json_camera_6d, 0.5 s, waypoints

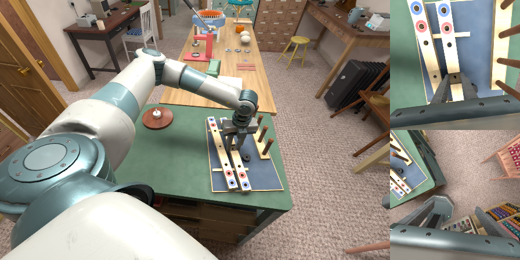R 448 179 309, 0 67 74, 75 49 -44, 128. L 171 83 751, 0 67 74, 99 -8 8, 34. Base. Head 41 48. Camera 646, 0 -67 -74
{"right": {"position": [0.448, 0.179, 0.309], "rotation": [0.661, -0.557, 0.504, 0.751, 0.489, -0.444], "gripper": 0.128}, "left": {"position": [0.171, 0.083, 0.751], "rotation": [-0.113, -0.737, 0.666, 0.994, -0.084, 0.077], "gripper": 0.034}, "base": [0.000, 0.000, 0.000], "head": [0.722, 0.832]}

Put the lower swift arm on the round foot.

{"right": {"position": [0.448, 0.179, 0.309], "rotation": [0.661, -0.557, 0.503, 0.751, 0.489, -0.444], "gripper": 0.128}, "left": {"position": [0.169, 0.082, 0.752], "rotation": [-0.112, -0.739, 0.665, 0.994, -0.082, 0.077], "gripper": 0.000}, "base": [0.000, 0.000, -0.001], "head": [0.722, 0.832]}
